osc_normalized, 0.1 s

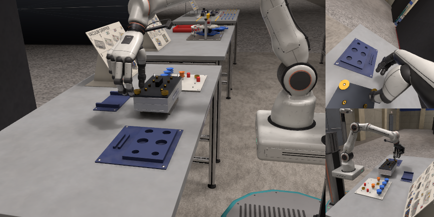R 618 178 122, 0 0 -100, 22 98 0, 69, tips 21 10 177, 34 100 178, 9 100 177, -14 57 94, -30 55 84. Base. Camera 252 1203 468, 23 -90 -37, -97 -23 -4

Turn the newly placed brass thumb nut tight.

[0.005, -0.035, -0.001, -0.001, -0.005, 0.081, 0.14, -0.003, -0.022, 0.001, 0.000, 0.000, 0.000, 0.000, 0.000, 0.000, 0.000, 0.000, 0.000, 0.000, 0.000, 0.000, 0.000, 0.000, 0.000]
